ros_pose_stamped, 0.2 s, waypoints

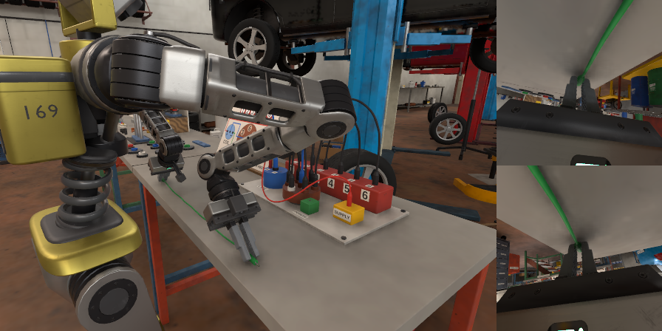R 210 -260 18, -11 -70 -71, 99 -16 1, 10. L 298 323 18, 11 69 -71, -99 15 -1, 10. Base. Camera -126 -638 355, 64 72 -28, 75 -67 -1
right_pose: {position: {x: 0.2098, y: -0.2600, z: 0.0180}, orientation: {x: 0.706, y: 0.597, z: -0.287, w: 0.251}}
right_gripper: {position: 0.0100}
left_pose: {position: {x: 0.2984, y: 0.3227, z: 0.0180}, orientation: {x: -0.604, y: 0.700, z: 0.244, w: 0.292}}
left_gripper: {position: 0.0100}
base: {forward: 0.0000, left: 0.0000, turn_left: 0.000}

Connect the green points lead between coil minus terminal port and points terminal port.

right_pose: {position: {x: 0.2201, y: -0.2563, z: 0.0403}, orientation: {x: 0.740, y: 0.574, z: -0.252, w: 0.244}}
right_gripper: {position: 0.0000}
left_pose: {position: {x: 0.3082, y: 0.3066, z: 0.0430}, orientation: {x: -0.649, y: 0.672, z: 0.211, w: 0.287}}
left_gripper: {position: 0.0000}
